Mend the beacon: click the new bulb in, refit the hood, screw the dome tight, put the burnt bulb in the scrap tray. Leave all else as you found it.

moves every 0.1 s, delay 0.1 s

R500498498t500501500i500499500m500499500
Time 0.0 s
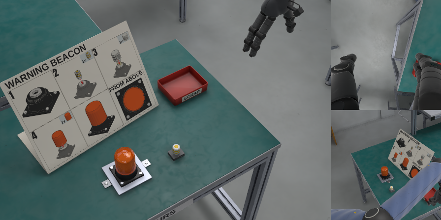C549 R584727520500600499418499443152t500408677i515590678m485590678e664633446

R496498495t500509500i500491500m500491500
R488498489500502500500t500512500i500488500m500488500e495497500
R477498480500504500500t500511499i500489499m500489499e489488497
R466498470500505500500t500508499i500490499m500490499e486487498
R459498463500506500500t500507500i500489500m500489500e485493501
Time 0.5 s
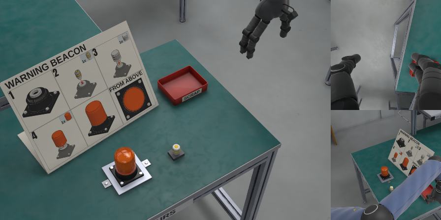C549 R578727515500600499416499446133t500421677i515577678m485577678e662630445

R456498462500507500500t500506500i500488500m500488500e483497504
R456499461500507500500t500506500i500488500m500488500e481498504
R455499461500507501500t500507500i500488500m500488500e479498505
R455499460500507501500t500508500i500488500m500488500e478498505
R455498461499507501500t500508500i500488500m500488500e475498505
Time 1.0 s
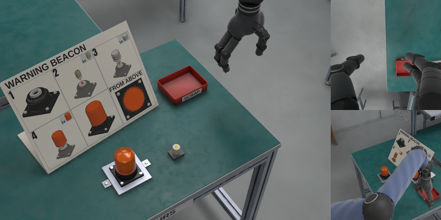C549 R555727495500600501410500457106t500431677i515559678m485559678e653626445

R455499460499508501500t500509500i500488500m500488500e473498505
R455499460499508501500t500509500i500495500m500495500e470495502
R455498461500507501500t500510500i500495500m500495500e466484495
R455498461500507501500t500510500i500496500m500496500e465485495
R456497460500507501500t500510500e465492499
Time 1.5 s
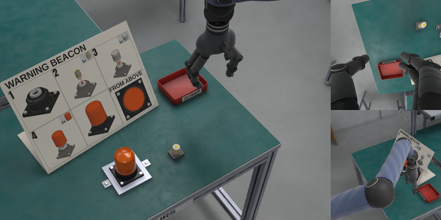C549 R532727475500600501405501469080t500445677i515547678m485547678e637620445

R456499461499507501500t500503500i500497500m500497500e465499501
R455499461499507501500t500512499i500489499m500489499e463500501
R455499461499507501500t500503500i500498500m500498500e462500500
R455498461500507501500t500513498i500493499m500493499e461500499
R456499460500507501500t500498500i500505500m500505500e460501498
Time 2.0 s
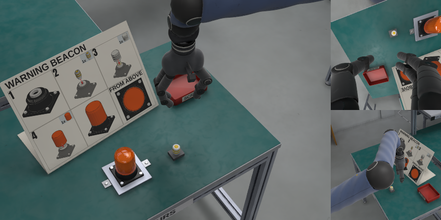C549 R509727455500600500402500482060t500457676i515539678m485539678e617616444

R456499460500507500500e458502497
R455499461500507500500t500494501e457502495
R455499461500507501500e457503493
R455499461500508501500e458503492
R457499461500507501500e457504491
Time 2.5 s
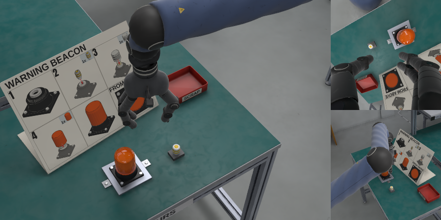C549 R486727435501600501400501495066t500455677i515543678m485543678e594616440

R458501462499507501500e457505490
R466506470499505501500
R479511481500504501500
R491510491
hold
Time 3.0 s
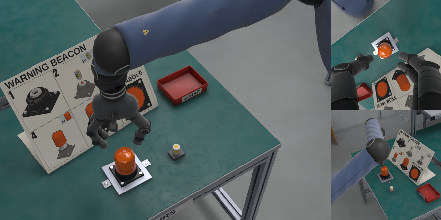C549 R469730421500600500400500506066t500455677i515543678m485543678e575618435

R499499499500500500500
hold
hold
hold
hold
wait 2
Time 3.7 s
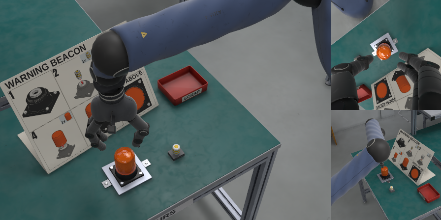C549 R468731421500600500400500506066t500455677i515543678m485543678e574619435

hold
R500499498
R500498497
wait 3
R503505500
R505512501
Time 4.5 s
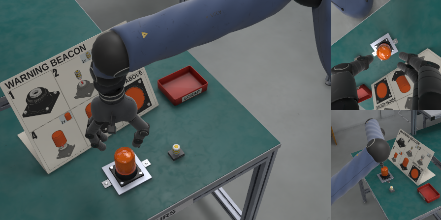C549 R469730420500600500400500506066t500455677i515543678m485543678e574618435

R505521501
R502527499e497516509
R501530498e494517508
R500528498e494517508
R500521499e496515508
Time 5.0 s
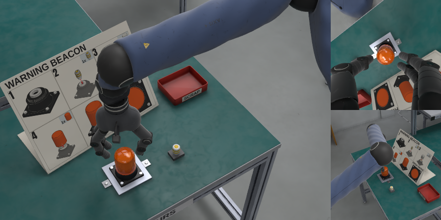C549 R470742421500600500400500506066t500455677i515543678m485543678e573624439

R500514499e497511506
R500506498e499506503
R500501498
hold
hold
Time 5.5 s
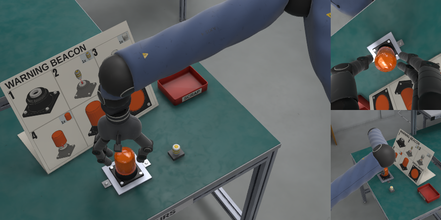C549 R470749421500600500400500506066t500455677i515543678m485543678e572628441

Rt500504500i500496500m500496500
Rt500505500
Rt500505500i500495500m500495500
R500499499t500505500i500496500m500496500
Rt500505500i500496500m500496500
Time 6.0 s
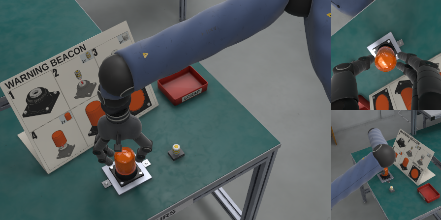C549 R470749421500600500400500506058t500459677i515539678m485539678e572628441

Rt500501500i500496500m500496500
R499499499t500499500i500496501m500496501
Ri500496500m500496500
Ri500495500m500495500
Ri500495500m500499500
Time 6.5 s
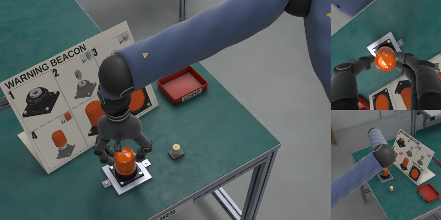C549 R470749421500600500400500506052t500459677i515533678m485534678e572628441

Ri500499500
Rt500512497i500493498m500492498
Rt500524493i500484495m500483495
Rt500532490i500477493m500476493
R500498499500498500500t500530490
R500498499500489500500t500530490i500477493m500476493
R500498499500478500500
R500498499500465500500e498490493
R500498499500454500500
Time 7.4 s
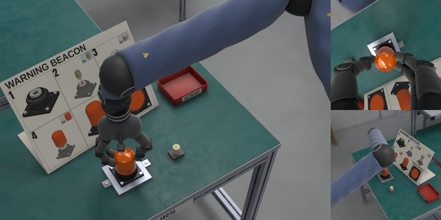C549 R470749421500600500400500491047t500462676i515532678m485532678e572628441

R499498499500449500500e497485489
R499498499500449500500
R499498499500448500500e496484487
R499498499500447500500
R499498499501447500500
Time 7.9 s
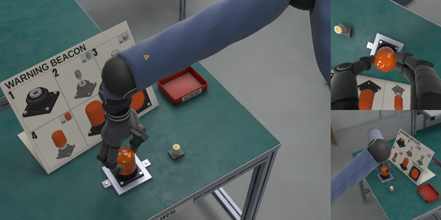C549 R471749421500600499443499418047t500462676i515531678m485532678e572620435

R499498499501447500500e495485486
R499498499500447500500
R498498499500446500500e494484483
R498498499500446500500
R498498499501447500500
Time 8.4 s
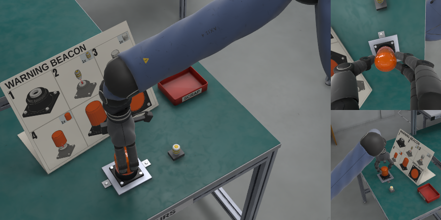C549 R471749421500600499544500410047t500462676i515532678m485532678e569609425

R498498499500447500500e492484482
R498498499500447500500
R498498498500447500500
R499498498500447500500e492486480
R499498498500446500500
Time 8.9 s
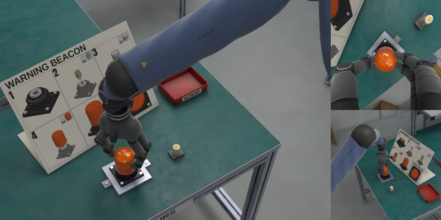C549 R471749421500600499597499475047t500463676i515532678m485533678e566603418

R499497498501446500500
R499497498500447501500e491488478
R499498498500448500500
R499498498500455500500e495497492
R499497498500466500500e502505509
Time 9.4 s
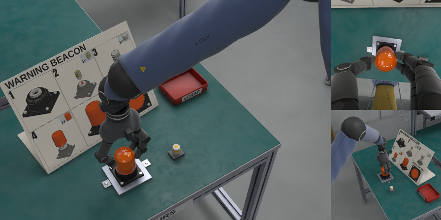C549 R470749421500600500576500565047t500463676i515532678m485533678e562595405

R500498499500481500500t500529491i500475492m500475492e505508514
R500498498500493500500
hold
hold
R500497498t500518496i500485496m500485496e501504506
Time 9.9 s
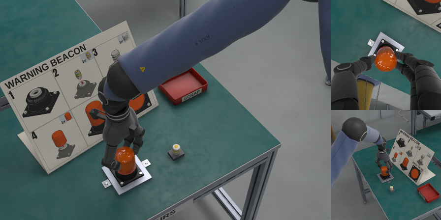C549 R470749421500600500551500586047t500463676i515532678m485533678e563596408

Rt500503500i500497500m500497500e502506509
R500497499t500499500i500501500m500501500
R500497498500502500500t500498500i500502500m500502500
R499498498500511500500t500497499i500503499m500503499e505513520
R499499498500522500500t500494500i500508500m500508500e512527538
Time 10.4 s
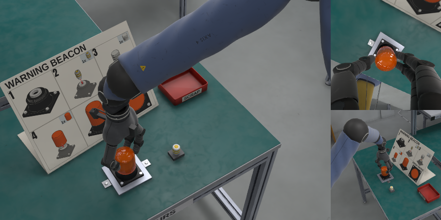C549 R470748421500600500553500585053t500460676i515535679m485536678e564597409

R500500500500536500500i500509499m500508499e514538548
R501500500500547500500t500497501i500508500m500507500
R500499499500553500500i500503500m500503500
R500499497501554500500m500500501
R499499498501553500500i500499500m500499500
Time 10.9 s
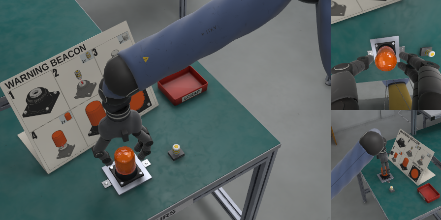C549 R470748421500600500599501516067t500455677i515544678m485544678e571613429

R500500499500553500500e501518514
R500500499500552500500
R499499498500551500500
R500498499500551500500
R500499499500550500500e499516511
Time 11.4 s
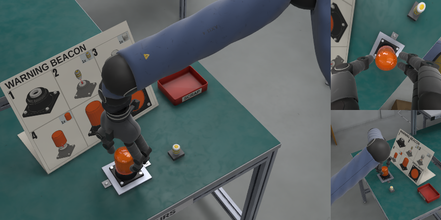C549 R470748421499600500577500437066t500455677i515544678m485543678e572620435

R500499499501548500500
R499499498500546500500e498513508
R500500498500546500500e498509505
R500499499500548500500
R500499498500549500500e499513507
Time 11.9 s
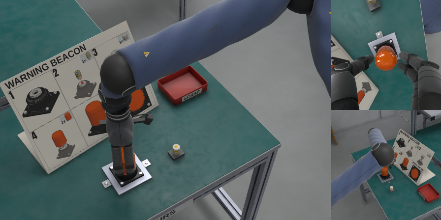C549 R470748421499600500502500400066t500455677i515544678m485543678e573626440

R500499499500550500500
R500499498500551500500
R500500499500551500500e499515508
R500499499500550500500
R499499498500550500500
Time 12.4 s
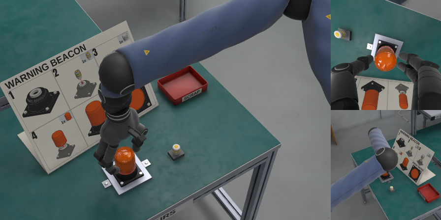C549 R470748421500600500422500437066t500455677i515544678m485543678e573633444

R499499498500549500500e498513506
R500499499500541500500e498497498
R500499499500531500500e498485491
R500498498500517500500
R500498499
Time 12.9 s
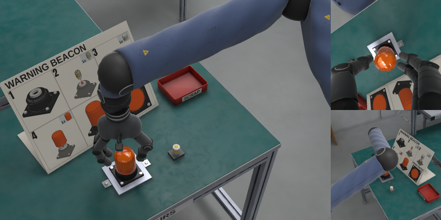C549 R470749421500600500400500504066t500455677i515544678m485543678e573633444

hold
hold
Rt500504500i500496500m500496500
Rt500505500i500495500m500495500
Rt500505500i500495500m500495500
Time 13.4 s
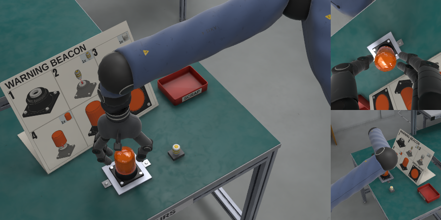C549 R470748421500600500400500506063t500457677i515542678m485542678e573633444

Rt500505500i500495500m500495500
Rt500501500i500495500m500495500
Ri500495500m500495500
Ri500495500m500495500
Ri500495500m500495500
Ri500495500m500500499
